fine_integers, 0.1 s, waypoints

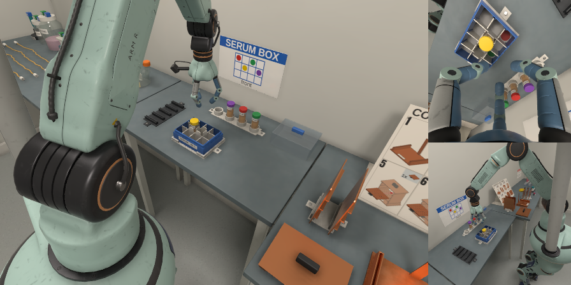R 421 259 154, 1 0 -100, 94 34 0, 41, tips 0 -28 146, 25 14 147, -25 14 146. Base. Camera -40 -302 601, 51 55 -67, 75 -66 3
42097,25866,15445,17969,25698,28,4126,0,-2826,14635,2505,1449,14673,-2486,1434,14643,0,0,0

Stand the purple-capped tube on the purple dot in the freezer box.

54138,25905,13445,18124,25665,13,4166,0,-2804,14634,2564,1489,14675,-2504,1454,14652,-33,90,7
